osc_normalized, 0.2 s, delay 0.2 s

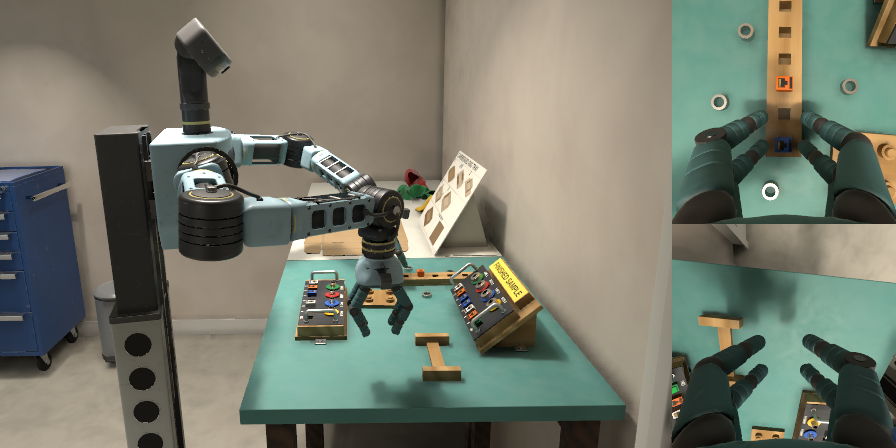R 364 -390 112, 0 0 -100, -99 11 0, 38, tips 18 -27 131, 19 27 131, -19 26 131, -19 -26 131. L 539 79 59, 41 -8 -91, -21 -98 0, 33, tips 19 25 131, 19 -24 131, -19 -25 131, -19 24 131. Base. Camera 115 -1324 561, 18 95 -26, 98 -19 -3

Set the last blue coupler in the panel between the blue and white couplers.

[0.000, 0.000, 0.000, 0.000, 0.000, 0.000, 0.32, 0.000, 0.000, 0.000, 0.000, 0.000, 0.000, 0.000, 0.000, 0.000, 0.000, 0.000, 0.000, 0.000, 0.000, -0.010, 0.000, 0.000, 0.000, 0.63, 0.000, -0.056, 0.000, 0.000, 0.032, 0.000, 0.000, 0.030, -0.005, 0.000, -0.027, 0.000, 0.000, 0.000, 0.000]
